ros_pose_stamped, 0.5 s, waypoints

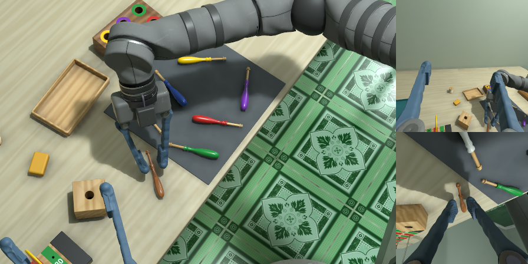R 515 -58 34, -34 37 -87, -74 -67 0, 20. L 524 197 394, 83 -56 -7, -56 -83 1, 124. Camera 310 373 1216, 12 -40 -91, -91 -40 6
right_pose: {position: {x: 0.5145, y: -0.0576, z: 0.0341}, orientation: {x: -0.882, y: 0.394, z: 0.237, w: 0.104}}
right_gripper: {position: 0.0196}
left_pose: {position: {x: 0.5244, y: 0.1967, z: 0.3938}, orientation: {x: 0.701, y: -0.211, z: 0.651, w: 0.203}}
left_gripper: {position: 0.1240}

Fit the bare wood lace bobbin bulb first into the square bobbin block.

right_pose: {position: {x: 0.5122, y: -0.0562, z: 0.0163}, orientation: {x: -0.883, y: 0.393, z: 0.235, w: 0.105}}
left_pose: {position: {x: 0.5243, y: 0.1966, z: 0.3938}, orientation: {x: 0.700, y: -0.210, z: 0.651, w: 0.203}}
